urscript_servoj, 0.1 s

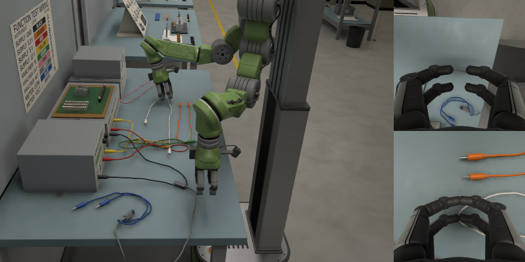R joints 4 -21 49 70 115 154 24, 362 -213 20, -30 3 -95, 5 100 1, 0, tips 18 -3 132, 18 6 132, -18 6 131, -18 -7 130. L joints 64 -16 55 70 126 141 -29, 249 544 87, 0 -1 -100, 0 100 -1, 21, tips 18 18 131, 18 -18 131, -18 -18 131, -18 18 131. Torso joints 806. Base. Camera 354 1445 781, -7 -87 -49, -100 5 5
servoj([0.0638, -0.3708, 0.8555, 1.2250, 2.0052, 2.6947, 0.4157]) # right
rq_move(255) # right
set_thumb([0.018, -0.003, 0.132]) # right
set_index([0.018, 0.006, 0.132]) # right
set_middle([-0.018, 0.006, 0.131]) # right
set_ring([-0.018, -0.007, 0.130]) # right
servoj([1.1226, -0.2840, 0.9624, 1.2264, 2.1919, 2.4631, -0.5013]) # left
rq_move(213) # left
set_thumb([0.018, 0.018, 0.131]) # left
set_index([0.018, -0.018, 0.131]) # left
set_middle([-0.018, -0.018, 0.131]) # left
set_ring([-0.018, 0.018, 0.131]) # left
set_torso([0.806])
set_base([0.000, 0.000, 0.0000])

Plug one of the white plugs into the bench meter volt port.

servoj([0.1857, -0.3780, 0.8768, 1.1997, 1.9892, 2.6572, 0.3120]) # right
set_thumb([0.018, 0.019, 0.112]) # right
set_index([0.018, -0.028, 0.100]) # right
set_middle([-0.018, -0.024, 0.103]) # right
set_ring([-0.018, 0.022, 0.103]) # right
set_index([0.018, -0.019, 0.131]) # left
set_middle([-0.018, -0.019, 0.131]) # left
set_ring([-0.018, 0.019, 0.131]) # left
set_base([0.000, 0.000, -0.0002])
